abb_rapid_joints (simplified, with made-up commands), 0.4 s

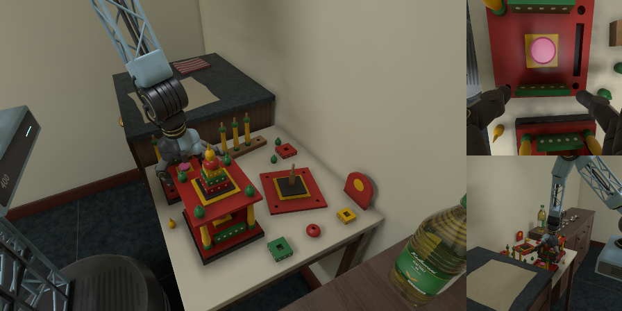R joints -23 40 -30 131 74 28 -71, 546 12 838, 6 14 -99, 100 1 6, 95, tips 0 -60 176, 30 120 162, 0 58 178, -30 116 164. Torso joints 533. Base. Camera 504 -579 1364, 24 74 -63, 93 -36 -7
MoveAbsJ [-23.4,40.4,-30.2,131.4,73.5,28.1,-71.4], v10, fine, tool0;
g_MoveTo 94.8;
Set_thumb [0.0,-60.2,175.7];
Set_index [30.3,119.5,161.6];
Set_middle [0.0,57.8,177.8];
Set_ring [-30.3,116.4,163.8];
Set_torso [532.8];
Set_base [0.0,0.0,0.0];

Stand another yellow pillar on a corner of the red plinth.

MoveAbsJ [-29.9,37.2,-35.3,130.9,66.7,28.8,-59.1], v150, fine, tool0;
g_MoveTo 75.1;
Set_thumb [0.0,-49.5,175.7];
Set_index [30.3,125.1,157.0];
Set_middle [0.0,46.7,177.8];
Set_ring [-30.3,125.0,156.6];
Set_base [0.1,0.0,0.0];
